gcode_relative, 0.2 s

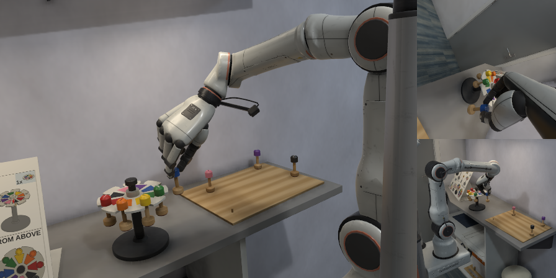R 522 170 168, 45 12 -88, -31 95 -2, 5, tips 18 51 176, 22 90 178, 9 64 89, -14 60 79, -31 59 73. Base. Camera -257 548 469, 82 -51 -26, -55 -83 -10

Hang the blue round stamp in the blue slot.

G91 G1 X-3.4 Y21.8 Z0.4 A0.3 B-0.5 C0.6 S0.0
